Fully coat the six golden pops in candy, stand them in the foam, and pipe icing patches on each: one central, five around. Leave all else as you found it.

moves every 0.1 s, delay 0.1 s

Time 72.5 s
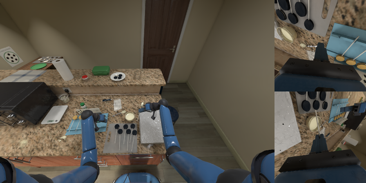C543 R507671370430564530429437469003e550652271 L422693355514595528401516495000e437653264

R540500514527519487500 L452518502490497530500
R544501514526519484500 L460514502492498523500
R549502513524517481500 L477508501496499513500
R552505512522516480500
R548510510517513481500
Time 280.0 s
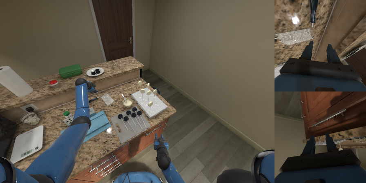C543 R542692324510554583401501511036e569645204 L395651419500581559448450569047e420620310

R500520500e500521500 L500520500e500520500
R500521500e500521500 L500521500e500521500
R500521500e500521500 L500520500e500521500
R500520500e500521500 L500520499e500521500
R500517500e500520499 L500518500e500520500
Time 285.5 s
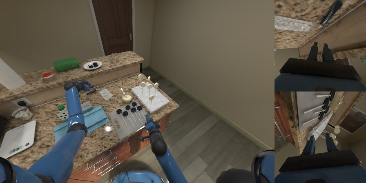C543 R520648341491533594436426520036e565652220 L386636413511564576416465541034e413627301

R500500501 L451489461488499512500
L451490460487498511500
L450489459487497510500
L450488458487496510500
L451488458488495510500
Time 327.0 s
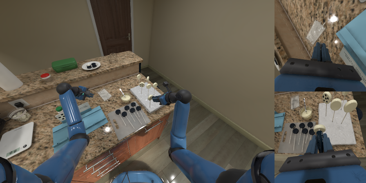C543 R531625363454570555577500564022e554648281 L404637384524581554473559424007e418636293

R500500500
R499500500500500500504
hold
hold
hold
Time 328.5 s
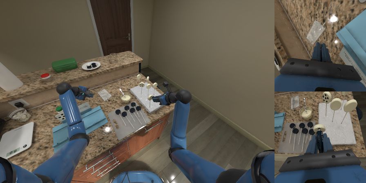C543 R531626363454570555577500564022e554648281 L404637384524581554473559424007e418636294

R498504491
R491508493
R490506498
R493502504
hold
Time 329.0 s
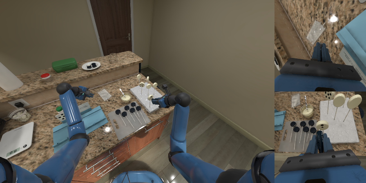C543 R529628360454570556577500564022e553649278 L404637384524581554473559424007e418636294

hold
hold
R500499499
hold
hold
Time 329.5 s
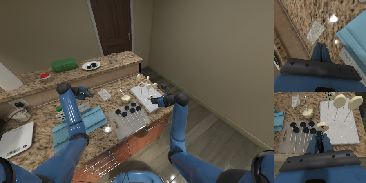C543 R528628361454569556577500564022e553649278 L404637384524581554473559424007e418636294

R500500500500500500504
hold
hold
hold
hold
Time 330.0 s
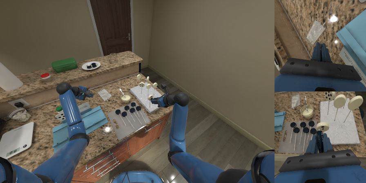C543 R528628361454569556577500564022e553649278 L404637384524581554473559424007e418636293

hold
hold
R500499500500500500508
hold
hold
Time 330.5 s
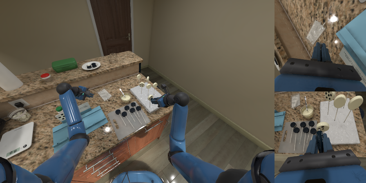C543 R528628361454570556577500564022e553649278 L404637384524581554473559424007e418636294

hold
hold
hold
R503500496
R506501493
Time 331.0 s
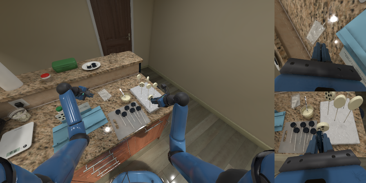C543 R528628361454570556577500564022e553649278 L404637384524581554473559424007e418636294

R506507497
R503513502
R500510505
R497503506
R497500504
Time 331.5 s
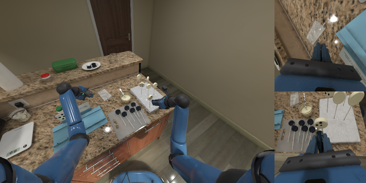C543 R530632361454570555577500564022e553650275 L404637384524581554473559424007e418636294

hold
hold
hold
R500499499500500500504
hold
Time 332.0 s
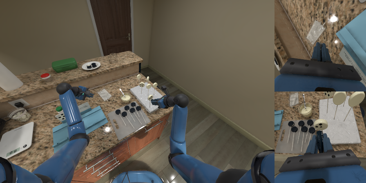C543 R529632362454570556577500564022e553650275 L404637384524581554473559424007e418636294

R500500500
hold
hold
hold
hold
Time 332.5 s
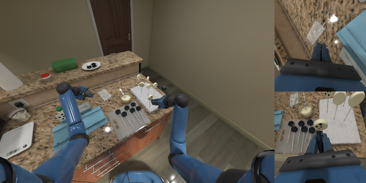C543 R529632362454570555577500564022e553650275 L404637384524581554473559424007e418636294

R500499500500500500508
hold
hold
hold
hold
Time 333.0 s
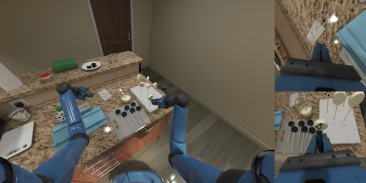C543 R529632362454570555577500564022e553650275 L404637384524581554473559424007e418636294

hold
R503500496
R506499494
R510499500
R511500508
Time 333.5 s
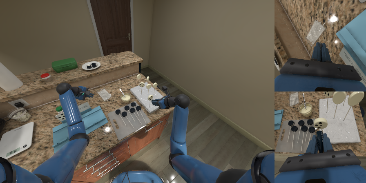C543 R531632361454569556577500564022e554650275 L404637384524581554473559424007e418636294

R506500510
R499500508
R497500504
hold
hold
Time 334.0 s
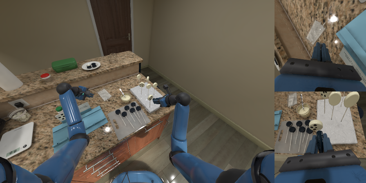C543 R533632364454570555577500564022e554649277 L404637384524581554473559424007e418636293

hold
R500500500500500500504
R500500500
hold
hold
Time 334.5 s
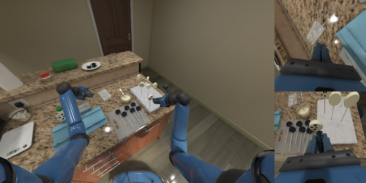C543 R532632364454570555577500564022e554649277 L404637384524581554473559424007e418636293

hold
hold
R500500500500500500508
hold
hold
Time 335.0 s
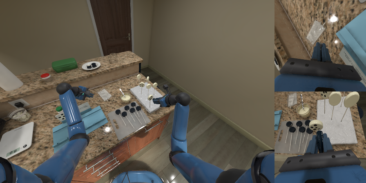C543 R532632364454570555577500564022e554649277 L404637384524581554473559424007e418636294

hold
hold
hold
R503499496
R506498493
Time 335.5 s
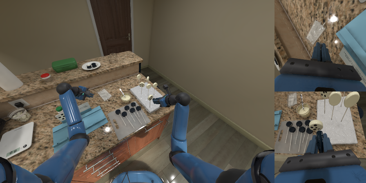C543 R532632364454570555577500564022e554649277 L404637384524581554473559424007e418636294

R506492497
R503486503
R499489506
R496497506
R497500504
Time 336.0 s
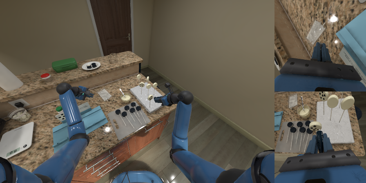C543 R534628364454570555577500564022e555648280 L404637384524581554473559424007e418636294

R499499501
hold
hold
R500500500500500500504
R500500500
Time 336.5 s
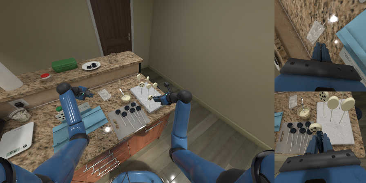C543 R533628365454570555577500564022e555648281 L404637384524581554473559424007e418636294

hold
hold
hold
hold
hold
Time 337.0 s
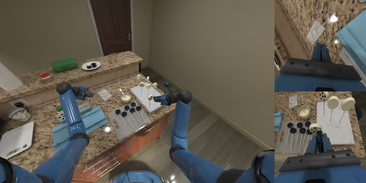C543 R533628365454570555577500564022e555648281 L404637384524581554473559424007e418636294

R500500500500500500508
hold
hold
hold
hold
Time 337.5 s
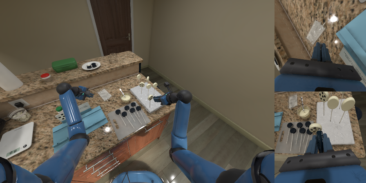C543 R533628365454570555577500564022e555648281 L404637384524581554473559424007e418636294

hold
R506496502501506500500
R510494508501512499500
R503493526499515498500
R494493543498517497500
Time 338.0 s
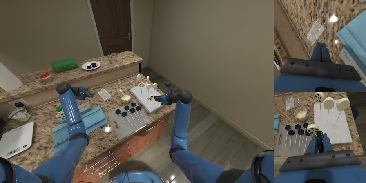C543 R536627368462570561584499554022e554647284 L404637384524581554473559424007e418636294

R488496548496514496500
R487501545494508497500
R489506534493504498500
R492510521494501499500
R496507510497500500500
